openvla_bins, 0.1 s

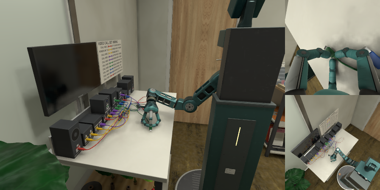R 51 197 979, -3 97 -26, 7 26 96, 14, tips 0 -15 136, 14 8 136, -14 8 136. Base. Camera 535, -1 -94 -35

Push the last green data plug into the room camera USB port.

128 128 128 128 128 128 12 128 130 128 126 127 128 130 127 128 128 128 128
